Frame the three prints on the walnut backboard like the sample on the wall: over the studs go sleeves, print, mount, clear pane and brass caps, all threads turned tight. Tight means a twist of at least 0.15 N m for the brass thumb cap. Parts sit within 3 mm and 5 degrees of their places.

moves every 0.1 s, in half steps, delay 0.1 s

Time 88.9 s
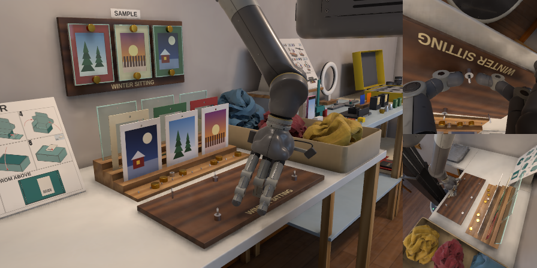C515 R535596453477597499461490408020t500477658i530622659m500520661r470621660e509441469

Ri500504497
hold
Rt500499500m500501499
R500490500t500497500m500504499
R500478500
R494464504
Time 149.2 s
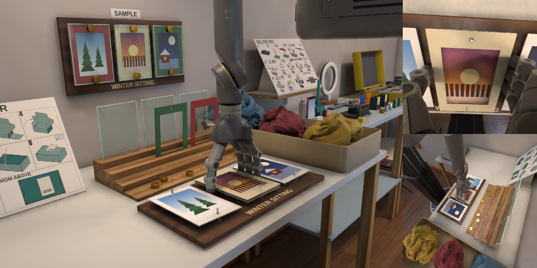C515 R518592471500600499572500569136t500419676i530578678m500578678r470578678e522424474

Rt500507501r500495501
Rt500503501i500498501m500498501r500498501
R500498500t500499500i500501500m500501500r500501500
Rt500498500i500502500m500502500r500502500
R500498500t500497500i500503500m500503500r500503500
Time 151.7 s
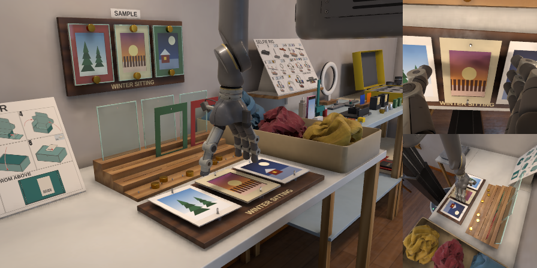C515 R514579476490599511572500569145t500415677i530583678m500584678r470584679e537412477

R462454549534500535500t500501500i500498500m500498500r500498500
R458456549535500537500i500500499m500501500r500501500e585520540
R458458551536500535500t500501500i500499500m500499500r500499500e568532535
R458460551536498535500t500499498i500500499m500500499r500499499e560546534
R460464551535500537500t500500499i500499501r500500499e558558536
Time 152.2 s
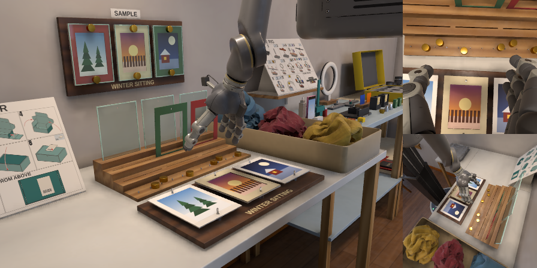C515 R501565492458580543572500570140t500418677i530581678m500581679r470582679e557417487

R460470551535500537500t500499499i500501500r500500499e555576538
R458476551538500535500i500501500e546592535
R460488551538500535500
R458502553535500537500
R458520551536500535500
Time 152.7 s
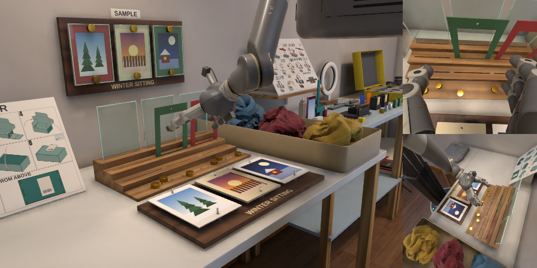C515 R490558506439549562571500570141t500417676i530582678m500582678r470582678e568442495

R460534549536500533500
R463542543532500530500
R467542536528500528500
R476532524519500519500
R485520513511500511500
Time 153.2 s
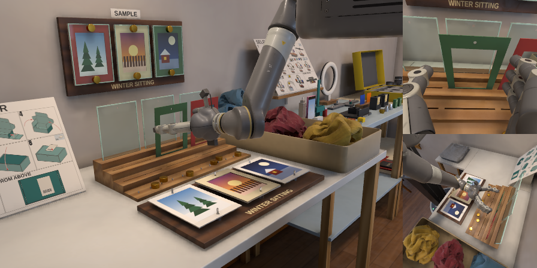C515 R479566519431510571572500570141t500417676i530582678m500582678r470582678e570475495

R494510506
hold
R500502500500498500500
hold
R500500500500500500500
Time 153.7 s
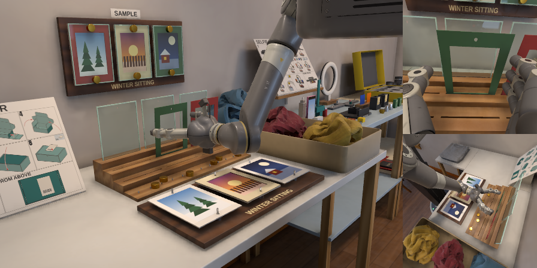C515 R478568520430506571571500570141t500417676i530582678m500582678r470582678e569478494

hold
R498502504
R493502508
R489500511
R485500515
R485502519e480498499
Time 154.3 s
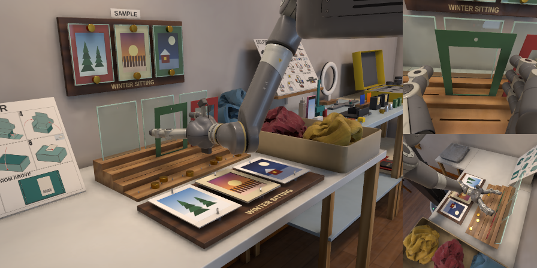C515 R476568522430505571571500570141t500417676i530582678m500582678r470582678e568478494

R485502519e480498499
R489500515500502500500e488500499
R493500512
R495500510
R495500510
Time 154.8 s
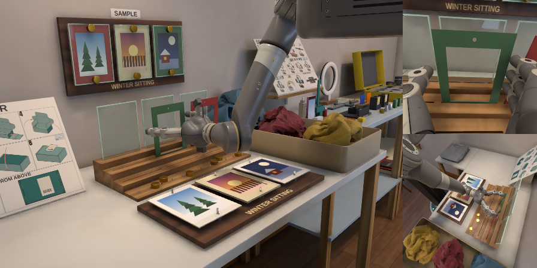C515 R473569526431505572572500570141t500417676i530582678m500582678r470582678e564478493

R497500508
R498500506
Ri500499500
hold
hold
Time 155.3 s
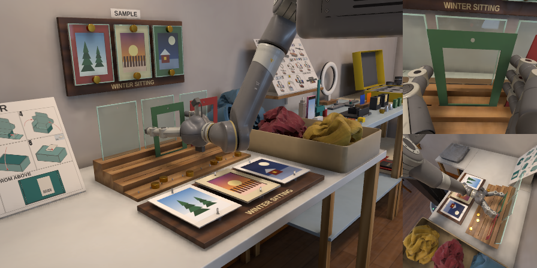C515 R472569528431505572572500569142t500417676i530581678m500582678r470582678e564477493

Rt500504500i500495500m500494500r500494500
hold
Ri500496500m500495500r500495500
Rt500501500i500501500m500500501r500500501
Rt500505502i500499501m500499501r500499501
Rt500509502i500497501m500497501r500497501
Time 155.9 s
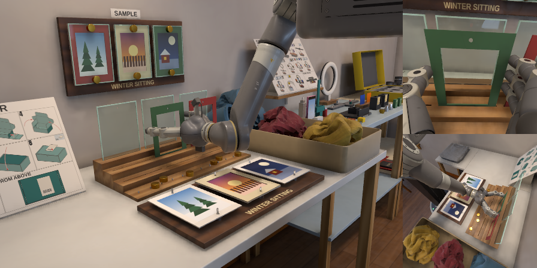C515 R472569528431505572572500570138t500418676i530579678m500579678r470579678e564477493

R500498500m500495501r500496501
R500494500i500495501m500494501r500494501
R500482500t500508502
R500466502
R502454498498500498500r500495501
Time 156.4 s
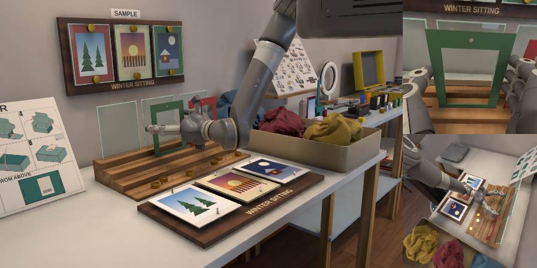C515 R472564528431505572572500569136t500419676i530578678m500578678r470578678e565474494

R509448489494500496500
R526454476489498489500
R545470461481500483500e518408507
R557488456478500478500
R561506462474500474500
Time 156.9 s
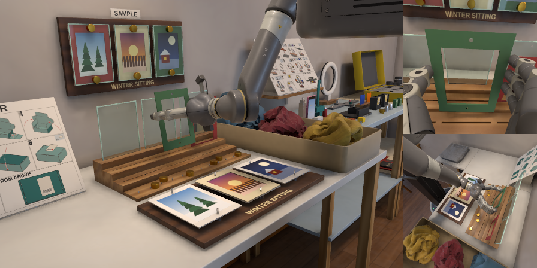C515 R482555520432524570572500570136t500419676i530578678m500578678r470578678e570452496

R564520473474500474500
R564524479474500474500
R564524481472500472500
R562520480472500472500
R562520480472502472500
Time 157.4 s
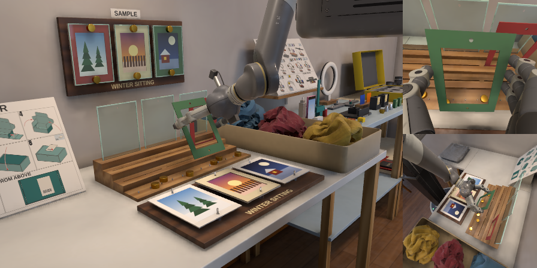C515 R500562513443557559572499570136t500419676i530578678m500578678r470578678e569431493

R564524481472502472500e476430476
R561526482472500474500e474440476
R561526482472500474500e474448476
R561528482472500472500e475458480
R561532482472502472500
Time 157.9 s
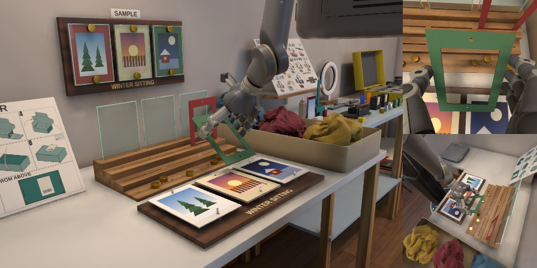C515 R518569508461582542572499569136t500419676i530578678m500578678r470578678e564416487

R561534482472500472500
R561534482472500472500
R559534484472500472500
R559536482472500472500
R557538484474500474500
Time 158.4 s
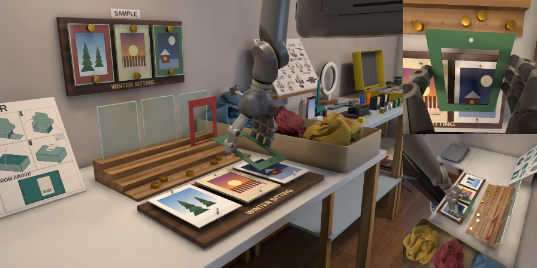C515 R535579502484597518572499569136t500419676i530578678m500578678r470578678e557414485

R555536486476500474500
R547530487480500476500
R533522490485500483500
R518514495491500489500
R508506499496500496500
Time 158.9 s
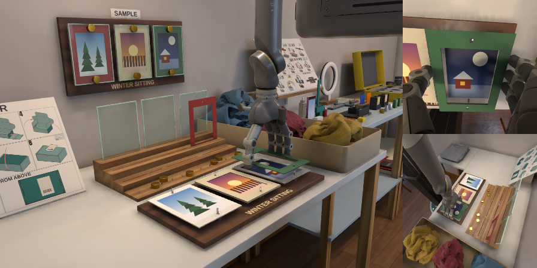C515 R547586499501600501572498569136t500419676i530578678m500578678r470578678e548419485

hold
hold
hold
R498504502
R498508502498502502500
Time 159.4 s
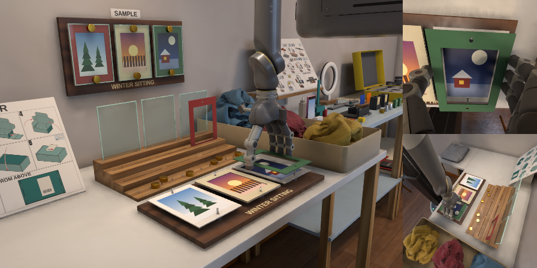C515 R547587499502600501572498569136t500419676i530578678m500578678r470578678e548420485

R498512502
R500514504498500502500
R500514502
R500512500
R500510500
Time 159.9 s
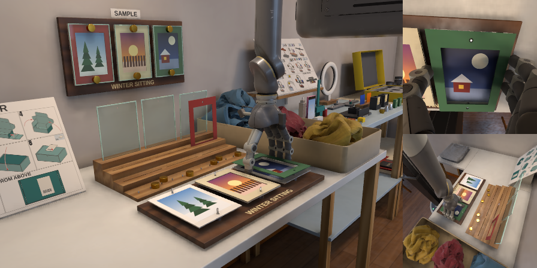C515 R547591499500600499572500569136t500419676i530578678m500578678r470578678e550423487

R500508500
hold
hold
hold
Rt500505501i500498500m500498500r500498500
R500498500t500499500i500500501m500500501r500500501
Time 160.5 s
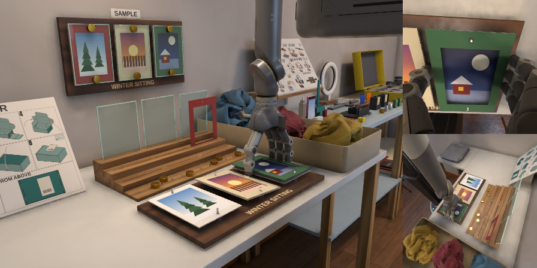C515 R547592499500600500572500569136t500419676i530578678m500578678r470578678e550424488

Rt500498500i500502500m500502500r500502500
R500498500t500497500i500503500m500503500r500503500
R500496500t500496500i500504500m500504500r500504500
R500492500t500495500i500505500m500506500r500506500
R500482500i500504500
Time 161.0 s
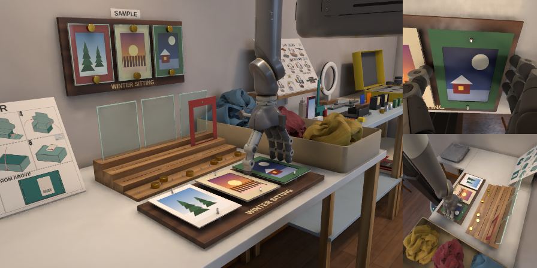C515 R547591499500600500572500569146t500414676i530583678m500583678r470584678e550423487

R500470500t500498500
R500464500
R500466500
R500480498
hold
